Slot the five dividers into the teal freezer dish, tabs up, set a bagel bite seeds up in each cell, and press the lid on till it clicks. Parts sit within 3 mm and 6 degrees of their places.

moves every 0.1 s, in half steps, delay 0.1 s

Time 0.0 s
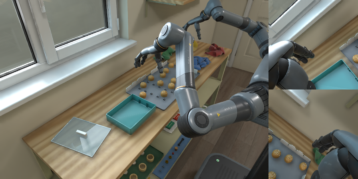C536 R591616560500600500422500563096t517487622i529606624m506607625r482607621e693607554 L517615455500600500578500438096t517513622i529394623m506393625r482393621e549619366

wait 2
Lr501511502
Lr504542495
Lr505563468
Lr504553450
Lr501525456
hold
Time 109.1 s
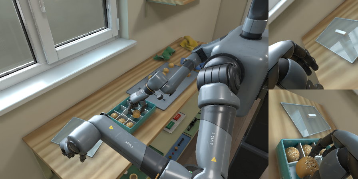C536 R499677444495600500401495491021t517520623i526572625m506544564r486543556e594623507 L444657361500600500577500436029t517476623i526430625m506430624r487460567e543621311

R503538506t501506499i500495499
R501540504t501505499i500496499m500500501r500500501
R500528500500500500500t501504500m500499502r500499502
R501516499t501503500i500496500m500499503r500499503
Ri500497500m500499503
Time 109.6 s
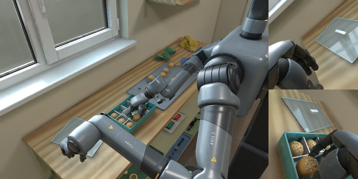C536 R500685445495600499400495492022t517520623i526572625m506544565r487542558e596626505 L444657362500600500577500436029t517476623i526430625m506430624r487460567e543621311

Rm500500503r500499502
Rt501503500m500500503r500499502
Rt500502500i500498500m500500501r500500501
Rt500501500i500499500m500500499r500501500
R500498500t500499500i500501500r500501499
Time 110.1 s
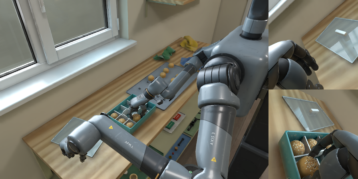C536 R500685445495600499400495492023t517519624i526573625m506544568r487541561e596626505 L444657361500600500577500436029t517476623i526430625m506430624r487460567e543621311

R500496500i500501500
Rt500498500i500502500
R501496501
R501494501
R500480500
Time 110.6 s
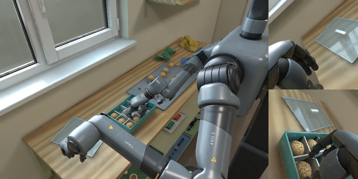C536 R500684445495600499400495492026t516517624i526575625m506544567r487542560e596626505 L444657361500600500577500436029t517476623i526430625m506430624r487460567e543621311

R501464504m500500503r500499503
R512458530500504500500m500500505r500499505e512476530
R527464560501506499500m500500506r500499505
R539478582500508497500m500500505r500499504
R544490593499510499500
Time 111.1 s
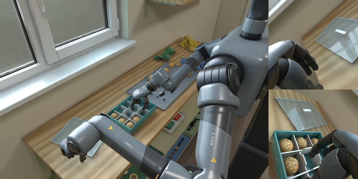C536 R503676454495600500400495495026t516517624i526576625m506544572r487541565e599622511 L444657361500600500577500436029t517476623i526430625m506430624r487460567e543621311

R547498599499510499500
R546500597500510497500e570464539
R546500597500510497500e566460534
R546500597500512497500e566460529
R546502597501512499500
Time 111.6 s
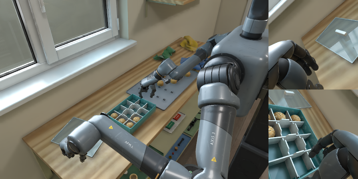C536 R517675482497600500400497506026t516517624i526576625m506544575r487540566e622612523 L444657361500600500577500436029t517476623i526430625m506430624r487460567e543621311

R546500597501510499500
R547500599500510497500
R545500600500510497500
R544500599499510499500
R546500597499510499500e545452507
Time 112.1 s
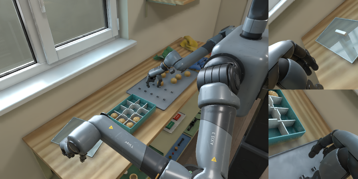C536 R529675509498600500401498515026t516517624i526576625m506544575r487540566e638601526 L444657361500600500577500436029t517476623i526430625m506430624r487460567e543621311

R547502599500512497500e538452505
R546500597501512499500
R544502593501510499500
R542506587500508497500
R536512576499508499500
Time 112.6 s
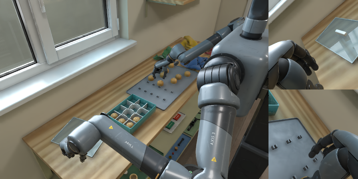C536 R540675532499600500403499524026t516517624i526576625m506544575r487540566e646592527 L444657361500600500577500436029t517476623i526430625m506430624r487460567e543621311

R528518562500508500500
R520526542501506499500
R512528524501504499500
R504518510
hold
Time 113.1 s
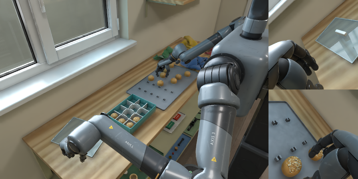C536 R546681544500600500404500529026t516517624i526576625m506544575r487540566e648591527 L444657362500600500577500436029t517476623i526430625m506430624r487460567e543621311

hold
hold
R492508486t500496500i500503500
R485518473
R487530474
R491538484
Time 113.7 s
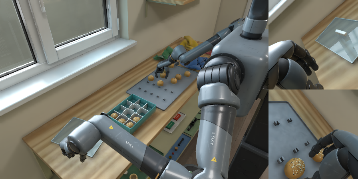C536 R544683542500600500404500529030t516515624i526578625m506544575r487540566e647594526 L444657361500600500577500436029t517476623i526430625m506430624r487460567e543621311

R495538491
R499530496
R500518500
hold
hold
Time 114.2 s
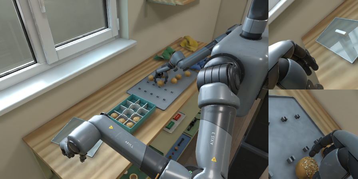C536 R543691539500600500404500529031t516513624i526578625m506544575r487540566e645601525 L444657362500600500577500436029t517476623i526430625m506430624r487460567e543621311

hold
R501500501t500506500i499494500
R503502503
Rt500506500i499494500
Rt500505500i499494500
Rt501503499i500496499
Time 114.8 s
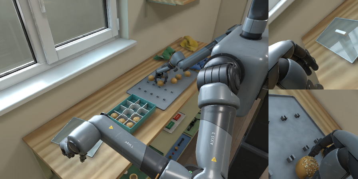C536 R543692540500600500404500529024t516518624i526573626m506544575r487540566e645601525 L444657361500600500577500436029t517476623i526430625m506430624r487460567e543621311

R500496500t501506499i499492498m500500498r500501498
R500482500t501510498i499489497m500500497r500500497
R499460499e505464509
R497436494t501512498i499490498m500500497r500500497
R492422486500498500500m500500497r500500497
R474426461499496501500i499490498m500500497
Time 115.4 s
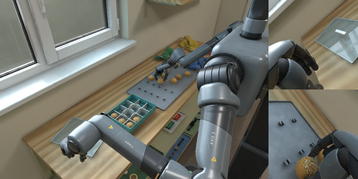C536 R542682539500600501404500529022t516520623i526571625m506544571r487540563e646592527 L444657362500600500577500436029t517476623i526430625m506430624r487460567e543621311

R458442435500494500500t502510499m500500497r500500497
R447466418500492500500
R441486412500492500500m500500497r500501497
R442496409499494501500
R440498408500494503500m500500497r500501498e443542499
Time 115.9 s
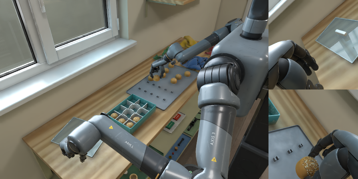C536 R530671520499600500403499523021t516520623i526571625m506544566r487541558e638597528 L444657361500600500577500436029t517476623i526430625m506430624r487460567e543621311

R440500408500492503500
R442500409501492501500
R443500408501494501500m500501499r500501499
R442498409500494503500
R442500409500492503500e424534478
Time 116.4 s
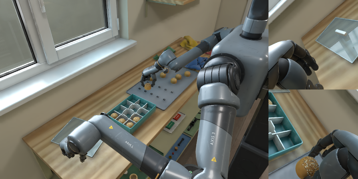C536 R514671495498600501402498517022t516520623i526571625m506545564r487542557e621609524 L444657361500600500577500436029t517476623i526430625m506430624r487460567e543621311

R442500409500492503500e423528474
R443498408500494503500e422528467
R443498408500494503500e422526461
R446502411500492500500
R447504418501494501500
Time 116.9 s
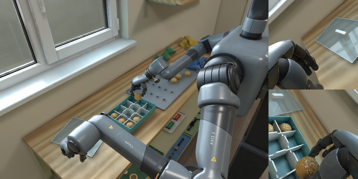C536 R499671471496600501401496511022t516520623i526571625m506545563r486542556e600616515 L444657361500600500577500436029t517476623i526430625m506430624r487460567e543621311

R455510430500494503500
R465516442
R477522461499496501500
R486526477t503510499
R495518491
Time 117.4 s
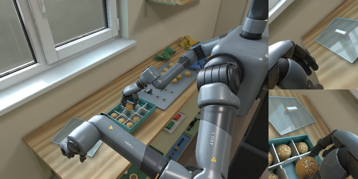C536 R489675455496600500400496506022t516520623i526571625m506545563r486542556e590620507 L444657361500600500577500436029t517476623i526430625m506430624r487460567e543621311

hold
hold
hold
hold
R499514501501498501500t502508498i499492498e497498500
R499528501t501506499i499493499
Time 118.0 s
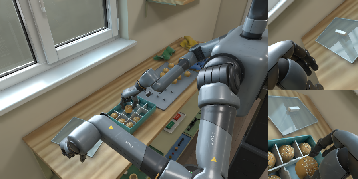C536 R489677454495600500400495506022t517520624i526571625m506545563r486542556e589621505 L444657361500600500577500436029t517476623i526430625m506430624r487460567e543621311

R499534501t501505499i499495499m500500501r500500501
R500532500t501504499m500499502r500500502
R500526500i499496499m500499503r500499503
R501518499t501504500m500499503r500499503
Rt501504500i500497500m500500503r500499503
